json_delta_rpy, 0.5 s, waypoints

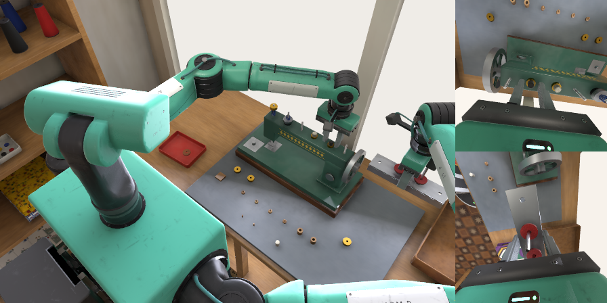R 636 -323 311, 0 0 -100, 100 1 0, 48. L 683 -84 243, 0 1 -100, -2 100 1, 30. Base. Camera -33 -382 1068, 44 47 -76, 68 -73 -6

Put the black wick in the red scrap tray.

{"right": {"position": {"x": 0.0, "y": -0.8, "z": 0.5}, "rotation": {"roll": -0.1, "pitch": 0.0, "yaw": 0.0}, "grip": 0.34}, "left": {"position": {"x": -0.3, "y": -0.5, "z": -2.4}, "grip": 0.00}}
